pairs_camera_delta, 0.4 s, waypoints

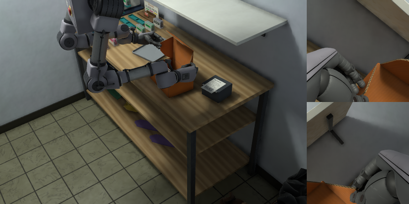R 188 -189 1819, 17 -41 90, 98 5 -17, 0, tips 15 41 124, 21 53 126, 5 52 124, -11 51 121, -28 48 109. L 45 -330 2006, 80 54 -25, -57 55 -62, 12, tips 16 -31 125, 22 -60 127, 5 -56 125, -11 -55 120, -29 -53 110. Base. Camera 1205, -6 -77 -63

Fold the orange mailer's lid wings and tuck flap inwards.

R: position x=-2 y=-2 z=+2 rotation rx=+0.0 ry=-0.3 rz=-0.1 thumb thumb_x=+6 thumb_y=+36 thumb_z=-21 index index_x=-2 index_y=-23 index_z=-12 middle middle_x=+0 middle_y=-8 middle_z=-4 ring ring_x=+1 ring_y=-4 ring_z=-2 little little_x=+0 little_y=+0 little_z=+0 | L: position x=+2 y=+14 z=-17 rotation rx=+3.6 ry=+6.7 rz=+9.8 grip=+8 thumb thumb_x=-1 thumb_y=+2 thumb_z=-2 index index_x=+0 index_y=-7 index_z=-4 middle middle_x=+0 middle_y=-9 middle_z=+0 ring ring_x=-1 ring_y=-10 ring_z=+1 little little_x=-3 little_y=-11 little_z=+0 | base forward=+0 left=+0 turn_left=+0.0
